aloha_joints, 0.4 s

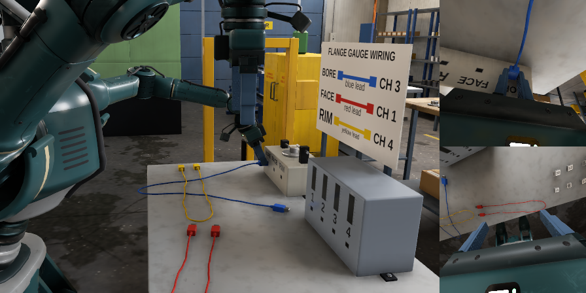R joints 133 27 -102 92 -52 98 -116, 406 -96 330, 0 0 -100, 0 -100 0, 110. L joints 99 70 -112 75 92 -53 12, 557 522 56, 43 3 -90, -10 99 -1, 19. Torso joints 379. Base. Camera 323 -726 440, 7 96 -26, 100 -7 1
[1.728, 1.218, -1.960, 1.306, 1.610, -0.917, 0.205, 0.17, 2.325, 0.476, -1.778, 1.611, -0.902, 1.704, -2.030, 1.00, 0.379, 0.000, 0.000, 0.000]

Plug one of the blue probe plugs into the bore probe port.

[1.729, 1.219, -1.961, 1.312, 1.606, -0.916, 0.210, 0.31, 2.325, 0.475, -1.778, 1.611, -0.902, 1.703, -2.030, 1.00, 0.379, 0.000, 0.000, 0.000]
